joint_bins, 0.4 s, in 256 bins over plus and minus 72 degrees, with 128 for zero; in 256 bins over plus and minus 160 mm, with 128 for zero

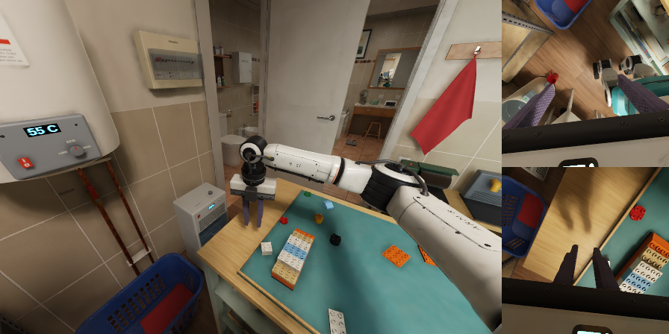R joints 84 32 -79 82 -96 97 82, 531 -172 75, 0 0 -100, -53 -85 0, 30. L joints 12 121 34 125 -37 103 -132, 232 293 324, 0 0 -100, 0 -100 0, 128. Torso joints 364. Base. Head -20 29. Camera 156 -31 500, 83 -29 -48, -34 -94 0

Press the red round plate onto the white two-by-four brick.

124 146 129 121 127 124 115 59 128 128 128 128 128 128 128 255 128 128 128 128 128 128
